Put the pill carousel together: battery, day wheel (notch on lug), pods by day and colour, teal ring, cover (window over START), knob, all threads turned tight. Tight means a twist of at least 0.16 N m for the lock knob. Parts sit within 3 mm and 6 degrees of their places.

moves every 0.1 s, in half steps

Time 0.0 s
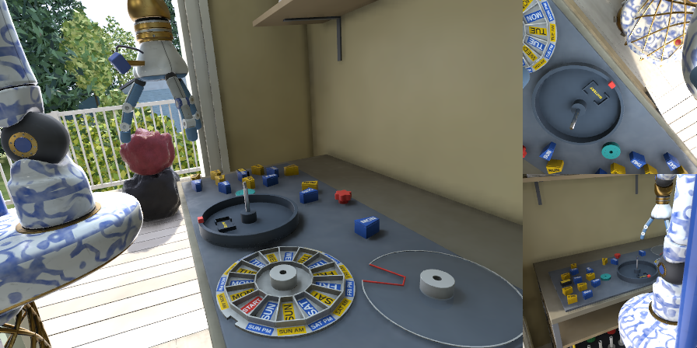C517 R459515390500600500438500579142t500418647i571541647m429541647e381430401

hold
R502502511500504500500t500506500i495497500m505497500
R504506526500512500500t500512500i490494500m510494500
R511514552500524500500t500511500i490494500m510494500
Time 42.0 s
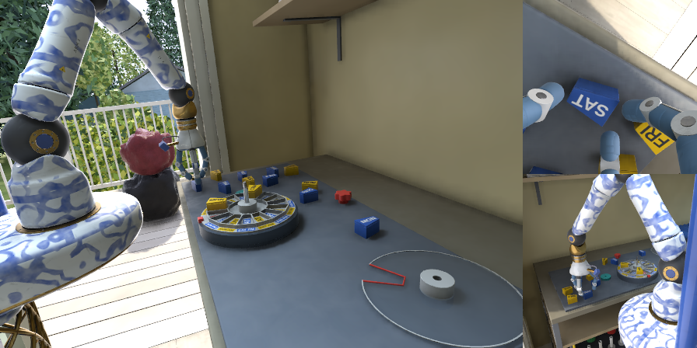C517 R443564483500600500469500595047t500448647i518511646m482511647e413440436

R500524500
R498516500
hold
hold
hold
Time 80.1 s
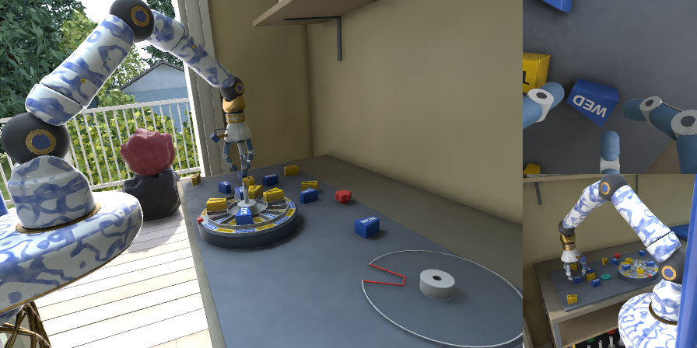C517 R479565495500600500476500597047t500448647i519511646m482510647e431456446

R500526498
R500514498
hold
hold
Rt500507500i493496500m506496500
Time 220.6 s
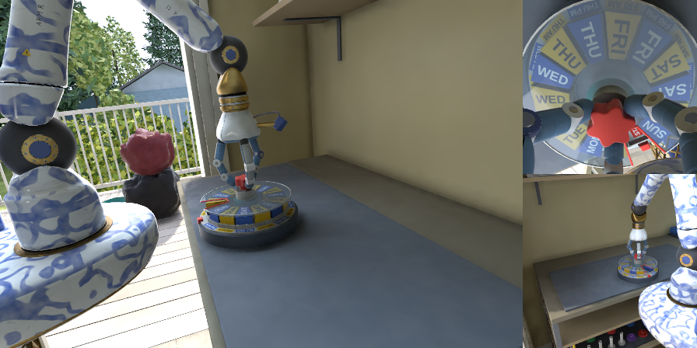C517 R487547409500600501433501426032t500477646i523509646m481515645e425433393

R500498500500514500500
R500498500500516500500i470493485m517477486
R500500500500498500500i470494485
Ri470495485m517476486
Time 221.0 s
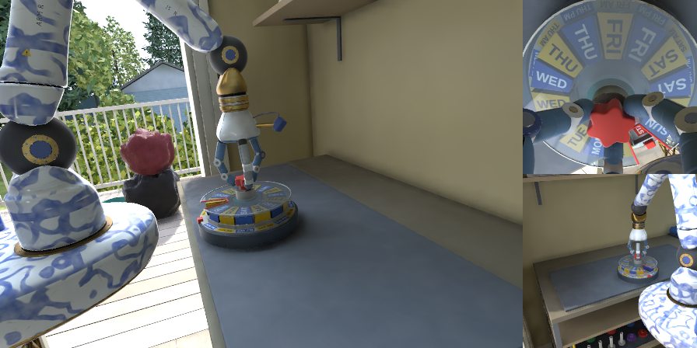C517 R487547409501600501430501429032t500477646i523509646m481515645e425433393

Rt501519491i470495485m517476486
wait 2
Rt501514494i478492490m516484490
Rt500505498i492499497m505494497
Rt500499500i500501500m499500500
Rt500499500i500501500m499500500
Rt500498500i500501500m498500500
Rt500498500i501501500m498500500
Rt500495500i504504500m495501500
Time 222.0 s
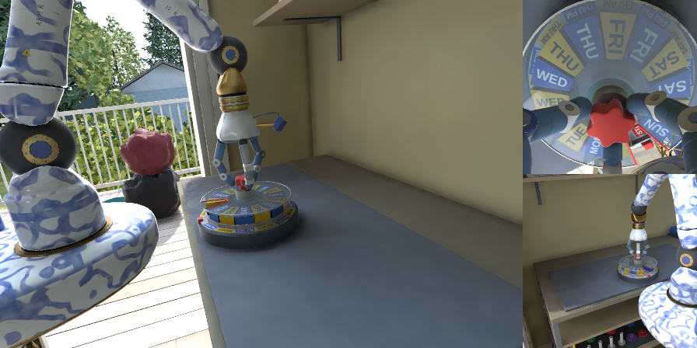C517 R487547409500600501430501428038t500473646i525511646m478516646e425433393

Rt500495500i504505500m495501500
Rt500496500i502504500m495501500
hold
R500496500i500501500
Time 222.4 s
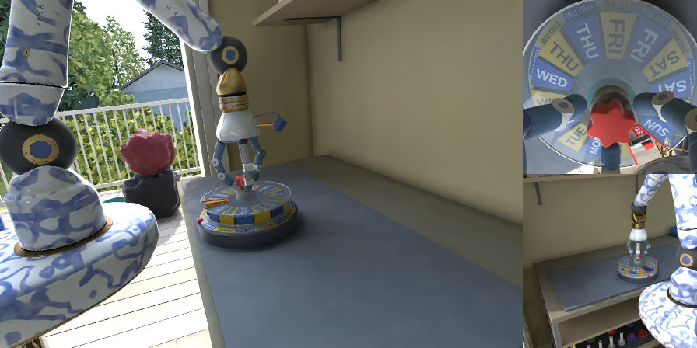C517 R487547409500600501430501428048t500468646i528515646m473517646e425433393

R500484500t500499501m499500501
R498466500
R492438498
R483416494m500499500
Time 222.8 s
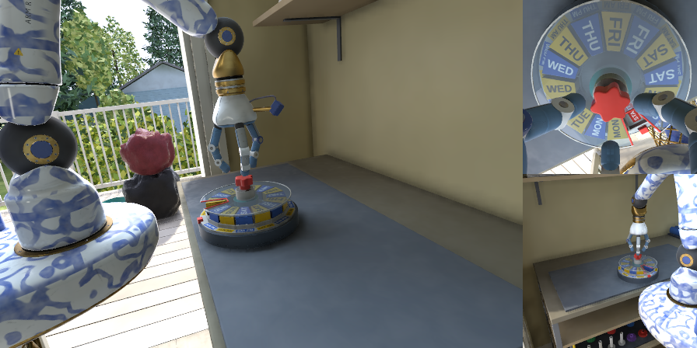C517 R487540409501600501430501428049t500467647i528516646m472517647e420432390

R470410489
R460416487
R465438490
R477464493
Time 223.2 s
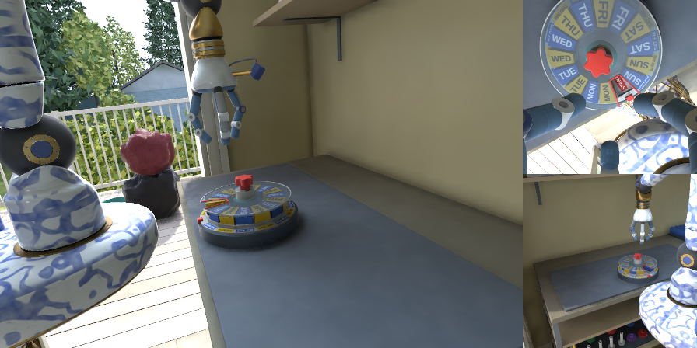C517 R479521406501600501430502428049t500468647i528516646m472516647e407430380

R490484498
hold
R500500500
hold
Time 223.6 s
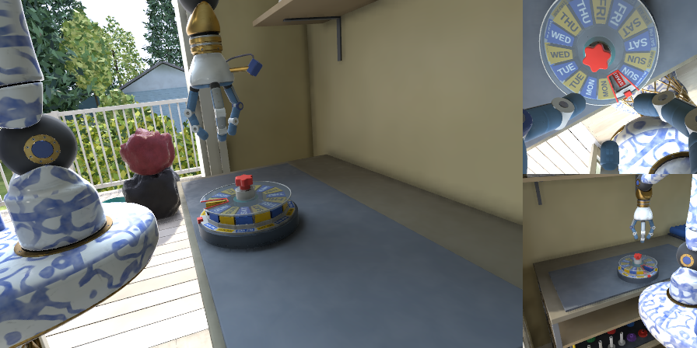C517 R478520406501600501430501428049t500468647i528516646m472516647e405430378

hold
hold
hold
hold
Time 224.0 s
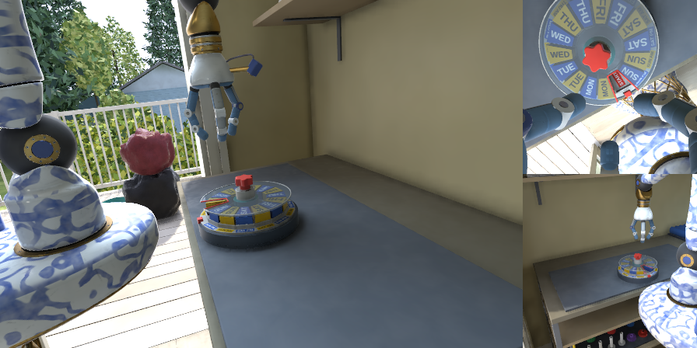C517 R478520406500600501430501428049t500468647i528516646m472516647e405430378

hold
hold
hold
hold
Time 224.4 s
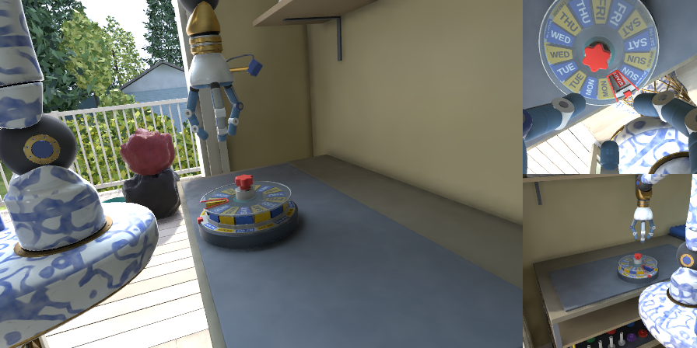C517 R478520406500600501430501428049t500468647i528516646m472516647e405430378

done
